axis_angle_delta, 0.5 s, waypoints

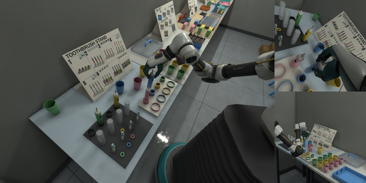R 458 -330 174, 2 0 -100, 100 5 2, 20, tips 15 28 124, 24 63 125, 6 64 125, -10 43 56, -22 42 51. Base. Camera 544 195 643, -2 -65 -76, -100 -6 8

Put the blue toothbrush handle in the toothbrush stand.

position: -3.1 -0.7 -1.6; rotation: 0.49 0.18 0.85 1.6; gripper: 0.5; thumb: 0.1 1.7 -0.5; index: -0.1 -0.8 -0.2; middle: 0.0 -0.9 -0.3; ring: -0.1 -0.1 0.0; little: 0.0 0.0 0.0
base: 0.0 0.0 0.0
